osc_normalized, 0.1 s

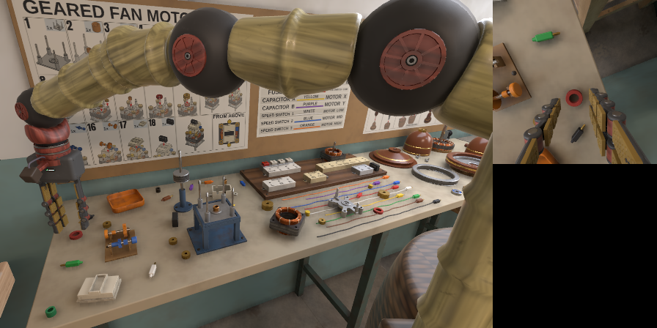R 370 782 46, 0 1 -100, -9 100 1, 42. Camera -174 368 459, 91 -1 -41, 1 -100 4

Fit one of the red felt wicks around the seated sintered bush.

[-0.003, -0.001, -0.043, 0.000, 0.000, 0.000, 0.36]
